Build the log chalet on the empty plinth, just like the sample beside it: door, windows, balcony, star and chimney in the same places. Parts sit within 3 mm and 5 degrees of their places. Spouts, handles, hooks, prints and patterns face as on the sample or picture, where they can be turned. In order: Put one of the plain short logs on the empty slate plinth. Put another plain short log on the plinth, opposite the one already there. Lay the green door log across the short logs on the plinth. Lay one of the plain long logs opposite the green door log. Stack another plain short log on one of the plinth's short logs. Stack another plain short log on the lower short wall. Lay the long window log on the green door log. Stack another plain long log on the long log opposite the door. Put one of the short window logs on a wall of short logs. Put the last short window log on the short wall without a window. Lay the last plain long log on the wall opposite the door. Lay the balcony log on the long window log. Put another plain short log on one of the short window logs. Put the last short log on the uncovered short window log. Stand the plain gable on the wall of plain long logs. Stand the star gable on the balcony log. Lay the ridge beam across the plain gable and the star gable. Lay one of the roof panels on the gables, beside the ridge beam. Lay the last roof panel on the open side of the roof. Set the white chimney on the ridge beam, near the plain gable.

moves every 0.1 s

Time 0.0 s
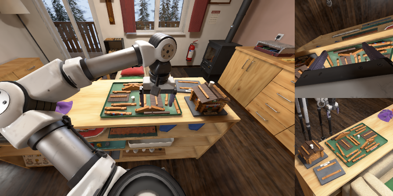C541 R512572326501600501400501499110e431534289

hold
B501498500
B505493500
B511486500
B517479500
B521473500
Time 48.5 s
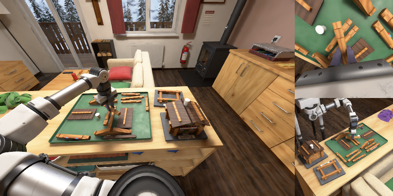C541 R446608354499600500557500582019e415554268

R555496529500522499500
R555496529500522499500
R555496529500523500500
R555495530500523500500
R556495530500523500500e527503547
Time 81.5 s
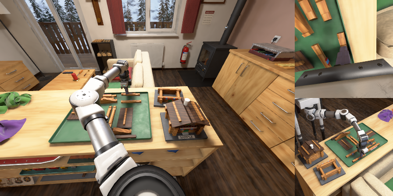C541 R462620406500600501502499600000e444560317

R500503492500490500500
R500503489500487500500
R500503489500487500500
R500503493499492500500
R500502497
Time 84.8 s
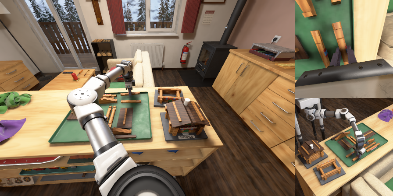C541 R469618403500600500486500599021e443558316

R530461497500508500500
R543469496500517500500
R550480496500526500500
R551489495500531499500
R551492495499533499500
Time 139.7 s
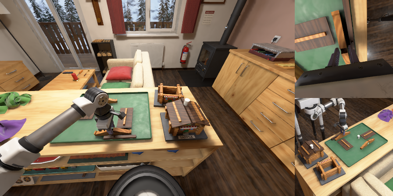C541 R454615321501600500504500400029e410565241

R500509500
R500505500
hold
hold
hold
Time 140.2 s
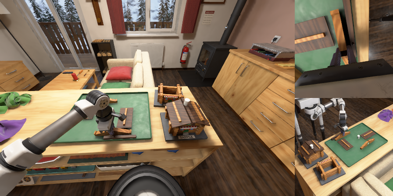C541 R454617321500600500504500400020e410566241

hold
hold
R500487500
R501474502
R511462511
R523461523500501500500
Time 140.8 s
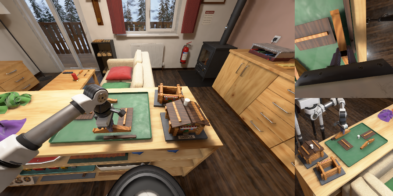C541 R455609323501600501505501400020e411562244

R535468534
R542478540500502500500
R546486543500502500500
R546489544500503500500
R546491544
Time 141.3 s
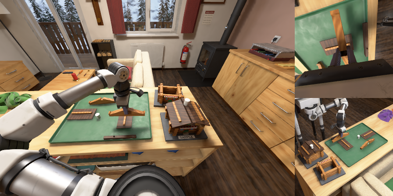C541 R476597341500600500501500400020e417551274

R546491544501502500500
R546490544501502500500
R546490544501503500500
R546490544501503500500
R546491544501503500500
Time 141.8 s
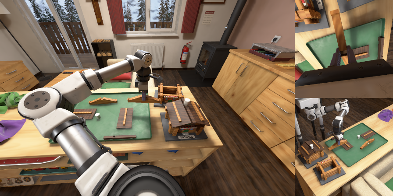C541 R500592363500600500497500400020e434546302

R546490545
R546491545501502500500
R546490545501503500500
R545491545
R545491545500502500500
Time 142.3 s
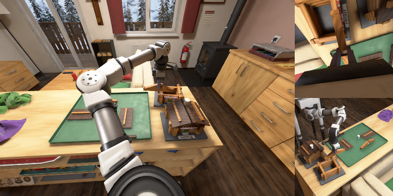C541 R523587385501600500492500400020e459544322

R545492545501502500500
R545497544501503500500
R542504541
R531514531
R517519519
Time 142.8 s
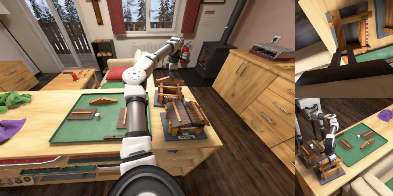C541 R545587404501600499489499401020e491548333

R505515509
hold
hold
hold
R500503500500501500500
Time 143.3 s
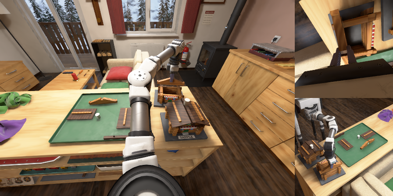C541 R547591406501600500489500401020e494550334

R501507500
R501510499
R500509499
R499507500
R499506500
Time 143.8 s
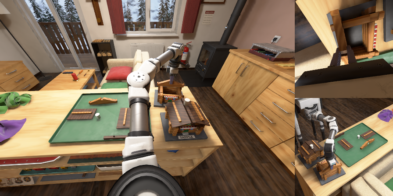C541 R547595406501600500489500401020e493552334

R500504500
hold
hold
R500501500500500500500
R500501500500500500513
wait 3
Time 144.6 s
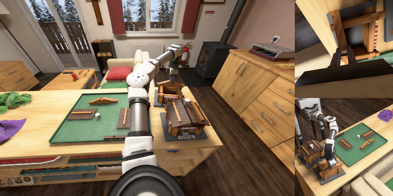C541 R547596406502600500489500401024e492552335

hold
hold
R500497500
R500486500
R498474500
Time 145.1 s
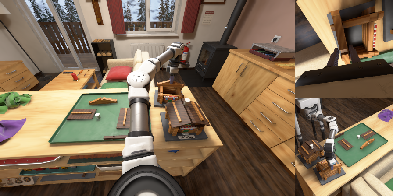C541 R547593406501600500489500401033e493551334

R486463498
R471461495500499500500
R453475491
R442494488500498500500
R435509488499497500500
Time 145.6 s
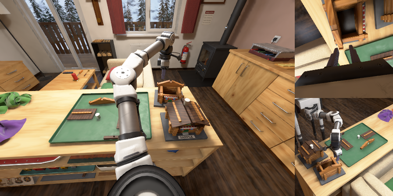C541 R527582403501600501491501400033e480544330

R436513487499496500500
R437514487499496500500
R437514487500497500500
R437514488500497500500
R437514487500496500500
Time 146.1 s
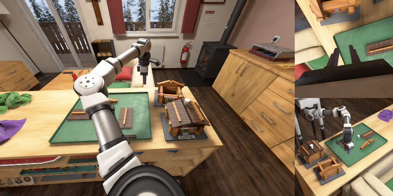C541 R495589397501600501497501400033e453547320

R437513487499496500500
R436513487499497500500
R437514488500497500500
R437514488500496500500
R437514488500496500500
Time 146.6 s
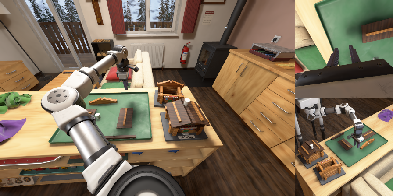C541 R463595391502600501503501400033e436551307

R437514487500497501500
R437514487500497501500
R437514488500497500500
R438515488500497500500
R442517488500497500500
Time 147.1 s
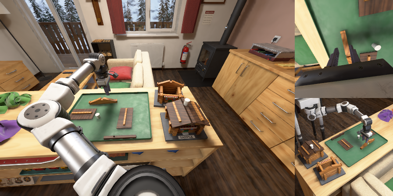C541 R432603385501600501508501400033e426555296

R454518491
R469517494
R485512497
hold
hold
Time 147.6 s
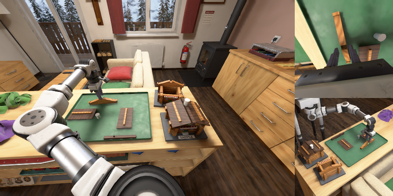C541 R421609383501600501510501400033e423559292

hold
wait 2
R500507501500499500500
R500514501
R500519500
R501518500
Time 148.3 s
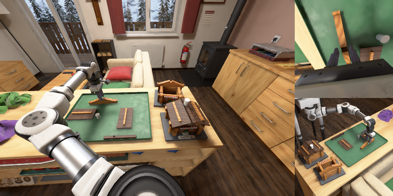C541 R421612384501600501511501401033e423561292

R501516500
R500513500500500501478
R500509499
R500505500500500500500
hold
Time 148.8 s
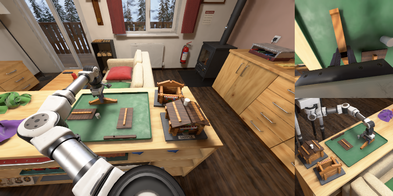C541 R421618383500600501511501401020e422563292

hold
R500501500
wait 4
R504490500
R511479500500498500500
R528472500500491500500
R545475500500482500500
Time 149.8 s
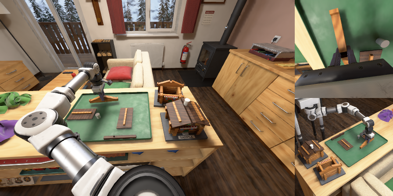C541 R425612383500600501515501401020e423560292

R551482500500474500500
R547487500500469500500
R543489500500467499500
R543490500500467499500
R543490500500467500500
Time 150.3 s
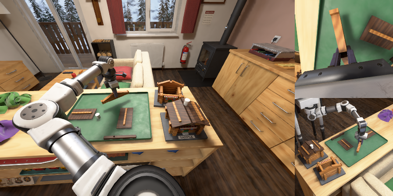C541 R449605383501600501562500421020e426554295

R543491500500466500500
R543490500500466500500
R543490500500466499500
R543490500500466500500
R542491500500466500500
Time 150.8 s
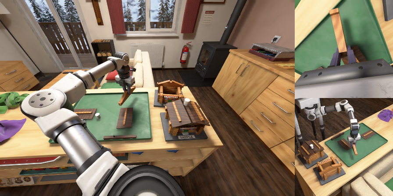C541 R471600383501600501595500468020e432547300

R543490500500466500500
R543490500500466500500e516492514
R543490500500467500500e516498517
R543491500500467500500
R543490500500466500500
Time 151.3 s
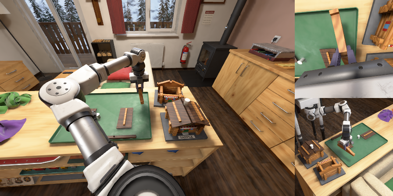C541 R492596382501600500597499525020e440543307

R543490500500466500500e520498517
R543490500500466500500e520502518
R543491501500467499500
R543490501500467500500e525495517
R543490500500466500500e525499517
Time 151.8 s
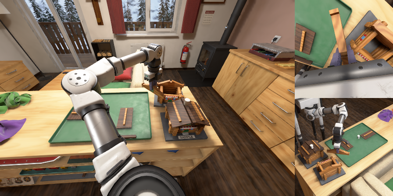C541 R514591382501600500567499574020e452541316

R543491500500466500500e527497516
R543492500500467500500e529493514
R548495500501469500500e533499518
R551501500501472500500e534507520
R541511500500482500500e527511517
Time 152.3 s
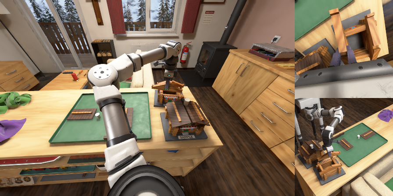C541 R537588382501600500519500598020e467541324

R526517500500491500500
R511514499
hold
hold
hold
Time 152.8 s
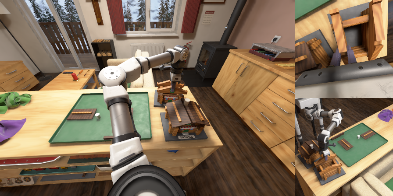C541 R544593381501600500511500599020e471543327

hold
R500504500
R500507500
R499509500
R499509501
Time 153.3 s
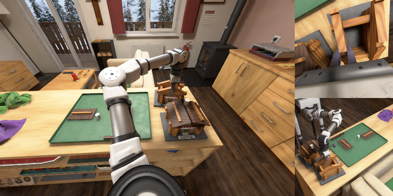C541 R544595381501600500511500599020e471544327

R500508500
R501506500
hold
hold
R500501500499500501514
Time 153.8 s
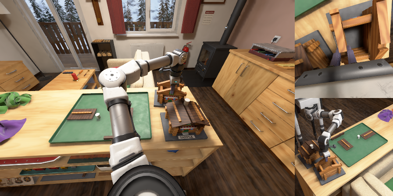C541 R544598382501600500511500599020e470545328

hold
hold
hold
R499493500
R500481500
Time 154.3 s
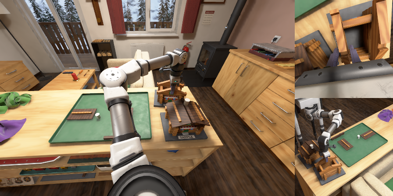C541 R544597381500600499511501599034e471545328

R499464500
R497449498
R487448489500500500493
R473460476500499500500
R460482465500498500500
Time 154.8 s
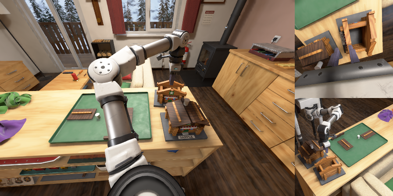C541 R537575375501600500510500599027e468535322

R454503460500498500500e446498469
R453517458500497500500e444506466
R453522458500497500500
R453523458499497500500
R453522458499497500500
